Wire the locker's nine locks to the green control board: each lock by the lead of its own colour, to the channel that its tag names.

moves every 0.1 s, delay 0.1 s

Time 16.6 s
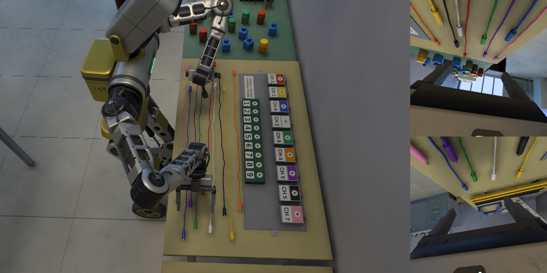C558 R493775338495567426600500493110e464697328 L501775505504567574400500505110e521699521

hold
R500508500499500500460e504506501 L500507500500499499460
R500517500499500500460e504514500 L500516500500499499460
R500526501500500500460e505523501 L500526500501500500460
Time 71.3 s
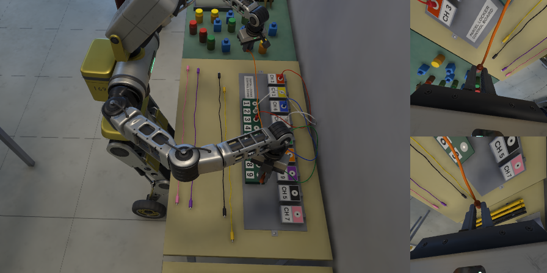C558 R552745356490598480590500456012e488693345 L552745512492598521407500463012e505689552

R520476508509514494500 L512476482490486494500
R520478508509515494500 L512478482491486494500
R520481509509515493500e505492510 L512481481491486494500
R521483510508515493500 L512484480491485493500e501492496
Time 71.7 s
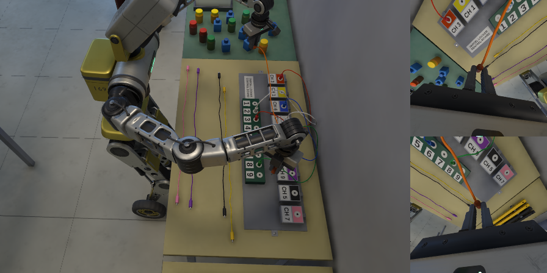C558 R559736359495600494579500439012e491691350 L556736506496600506416500446012e505686551

R521485511508515493500 L512485479492485493500
R521487512507515492500 L512487478493485493500
R520490512506515491500 L511490476493485492500
R520492513506515491500 L511492475493485491500
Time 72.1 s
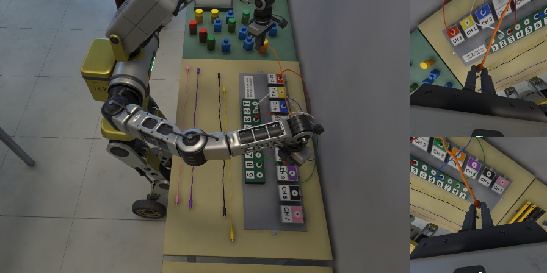C558 R570729364509599506561500421012e494688354 L562729495508599493433500426012e506684549

R520494515506516491500 L510494474494485491500
R520497516505516491500 L510496473495485491500
R520500517505515491500 L510500471495485491500
R519503519505515491500 L509503468495485491500e506494487
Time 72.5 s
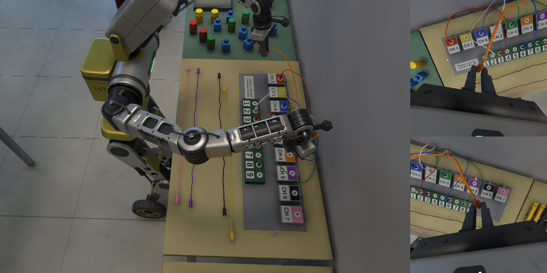C558 R578727369522597510543499410012e495689356 L565727485521597488449501414012e507682546

R518507522504515490500 L507508466496485490500
R518512524503515489500 L506511464496485489500
R517517526502515489500e501504501 L504517462497486489500
R515523528502514489500 L502523460497487489500
